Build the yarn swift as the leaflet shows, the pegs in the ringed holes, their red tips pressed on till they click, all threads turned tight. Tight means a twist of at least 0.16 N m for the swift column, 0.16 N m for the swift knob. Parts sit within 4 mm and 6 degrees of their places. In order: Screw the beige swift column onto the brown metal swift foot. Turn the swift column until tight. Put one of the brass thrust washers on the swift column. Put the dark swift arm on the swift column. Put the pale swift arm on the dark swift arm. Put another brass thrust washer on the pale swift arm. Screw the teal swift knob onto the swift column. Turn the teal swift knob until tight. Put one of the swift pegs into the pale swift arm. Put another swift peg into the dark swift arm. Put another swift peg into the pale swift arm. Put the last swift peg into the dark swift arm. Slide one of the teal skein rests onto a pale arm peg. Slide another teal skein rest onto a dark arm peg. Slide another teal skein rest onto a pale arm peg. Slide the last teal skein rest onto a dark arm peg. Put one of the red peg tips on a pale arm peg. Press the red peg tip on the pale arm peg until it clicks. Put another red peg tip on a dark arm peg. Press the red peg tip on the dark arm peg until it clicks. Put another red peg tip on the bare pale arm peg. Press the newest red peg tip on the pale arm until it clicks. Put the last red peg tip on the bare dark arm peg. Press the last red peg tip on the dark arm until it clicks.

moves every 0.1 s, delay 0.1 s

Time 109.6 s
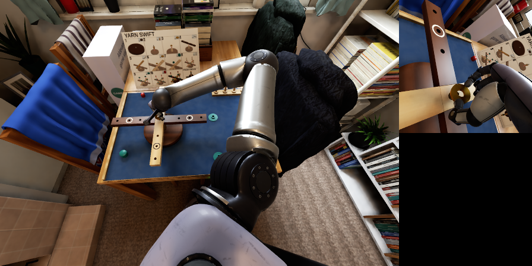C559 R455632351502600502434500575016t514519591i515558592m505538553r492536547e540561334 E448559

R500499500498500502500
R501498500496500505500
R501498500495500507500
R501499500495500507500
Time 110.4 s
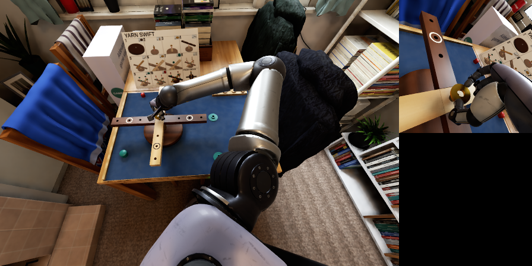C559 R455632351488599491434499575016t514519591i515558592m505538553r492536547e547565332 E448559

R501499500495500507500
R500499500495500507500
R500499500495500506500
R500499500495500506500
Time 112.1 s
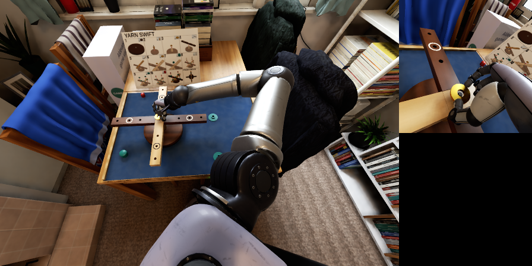C559 R455635351470593477435497576017t515519591i515558592m505538553r492536547e552569330 E448559

R500508499
hold
hold
hold
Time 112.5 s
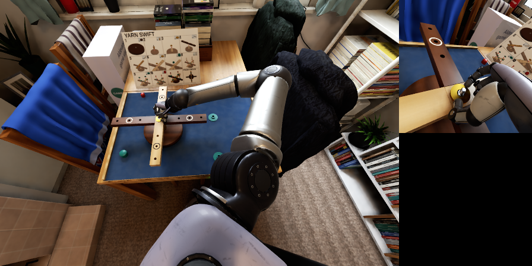C559 R455638351470593477435497576016t515519591i515558592m505538553r492536547e552569331 E448559

Rt500503499i500496498
R500499499t500501500i500498500
R500498499t500499500i500501500
R500495500t500497500i500502500
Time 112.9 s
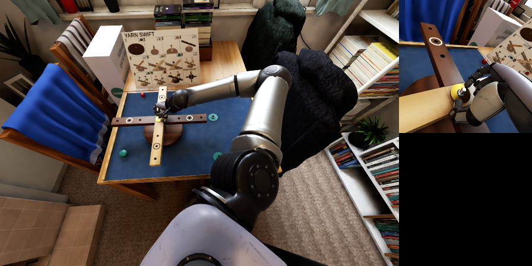C559 R455638351470593477435497576017t515519591i514558592m505538553r492536547e552569331 E448559

R500487499t500496500i500504500
R499479499t499493500i499509500m500499503r500499502
R499482498t497494500m500499506r500499504
R499490498i499506499m500498506r500499504
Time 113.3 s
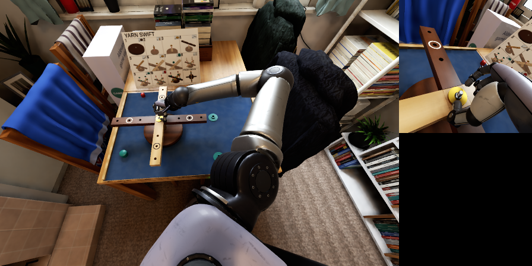C559 R455633351470593478435497576025t514514591i514564592m505537554r492535548e554569330 E448559

Ri499502499m500499506r500499505
Rm500500504r500499504
Rm500501503r500499504
Rt501500499
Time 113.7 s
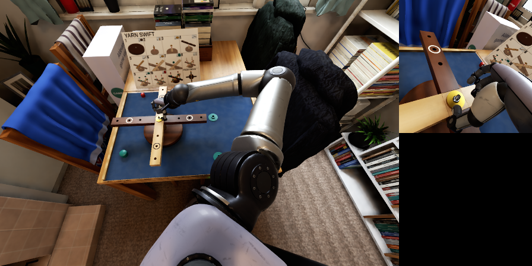C559 R455632351470593477435497576029t512511591i513568591m505536561r492534554e554570330 E448559

hold
Rt501500500i500501501m500500501
Rt501497506i501506508m500500510
Rt503490512i502514513m499510528
Rt499483512i505518511m499535540
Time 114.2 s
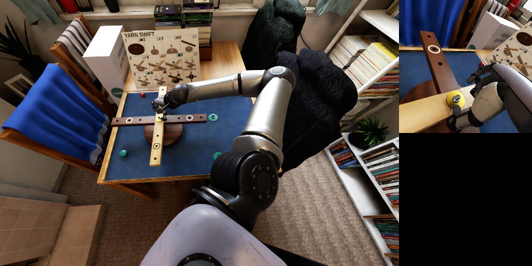C559 R455632351470593477435497576036t514508596i513575599m505537573r492533555e554570330 E448559

Rt500482507i506514505m500547533
Rt499489502i505506501m501543516
Rt499495500i503502500m501525503
Rt499498499m501511499
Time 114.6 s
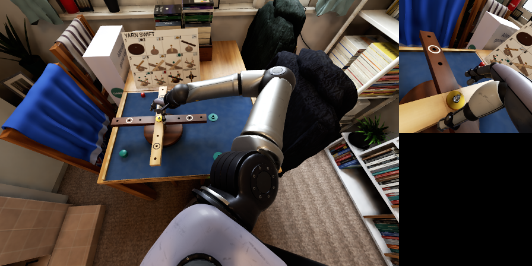C559 R455632351470593477435497576081t513491604i519589604m505585606r492533555e554570330 E448559

hold
hold
R488499491502495498500t500510502i500492501m500491500
R476499482504490496500t500514502i500488501m500487500
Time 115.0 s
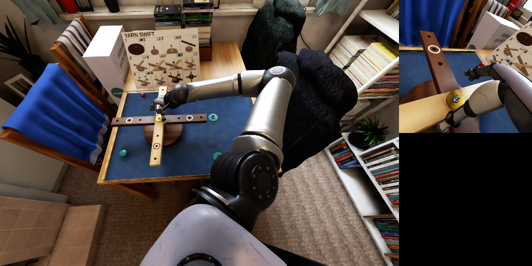C559 R454632350471593478433497575081t513491603i520587605m505588605r492533555e553569330 E448559

R462499471506485493500i500487500m500488500
R453500464508482492500i500489500m500488500e444474514
R448502459509479491500t500505500i500495500m500495500e435476511
R446507457510477492500t500504499i500494500m500495500e429482506
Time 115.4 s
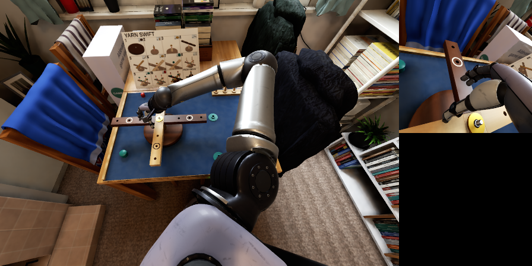C559 R439632339485597482419498558055t513505607i520573605m505573605r492533555e534559335 E448559

R446514457511477493500m500496500e427489501
R448522458511478494500t500499499i500499500m500499500e427496495
R453530461510480495500t500501500i500496500m500495500r500500499e432507491
R459534466509482496500t500501500i500499500m500499500r500501500e439515488
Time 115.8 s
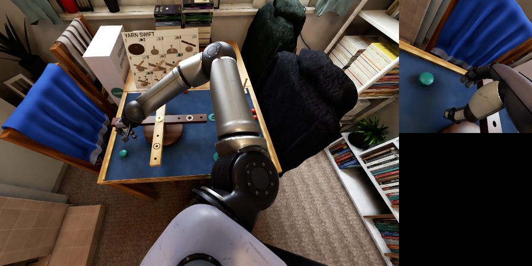C559 R421640325497600492406500533051t513506605i520569605m505570605r492533555e507557334 E448559

R468534474508486498500t500500499
R478531482506491499500t500505500i500498500m500498500
R489520490503495500500t500502500i500501500m500501500
R496509495t500504500i500499500m500499500r500499500
